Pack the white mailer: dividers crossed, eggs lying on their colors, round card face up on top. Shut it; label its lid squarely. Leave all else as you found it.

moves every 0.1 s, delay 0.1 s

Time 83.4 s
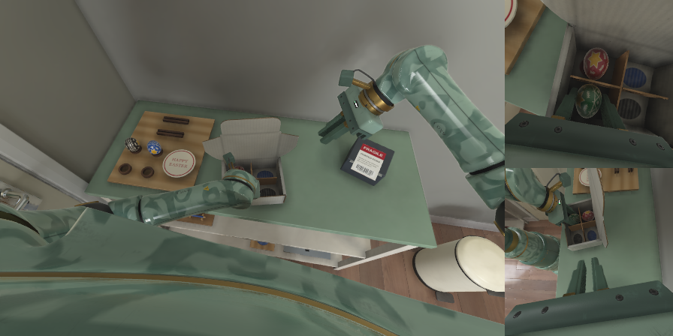C560 R543611335448585497492498600012e602575271 L492661320498592540600499508042e424605277 E515560

L500500500
hold
hold
L500500500500500500507
hold
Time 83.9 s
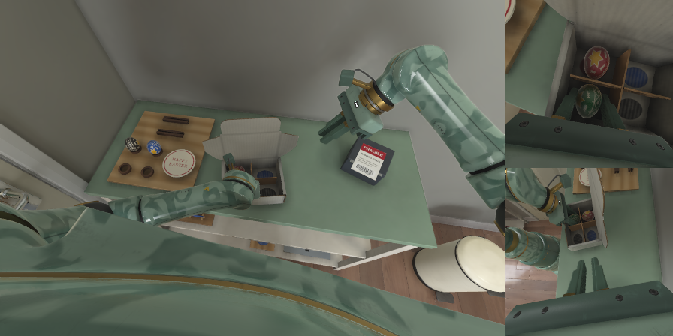C560 R543611335448585497492498600012e602575271 L492661320498592540600499508042e424605277 E515560

hold
hold
L500497499
L500492499
L500483498
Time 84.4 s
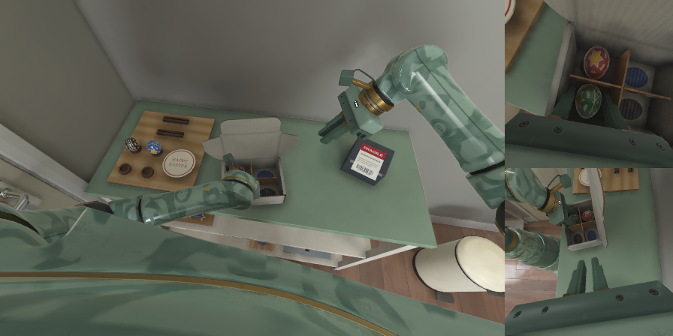C560 R543611335448585497492498600012e602575271 L492661320498592540600499508049e424605277 E515560

L500472497
L497465496500501501500
L492464495500503502500e495499497
L482471493500507504500e484495499
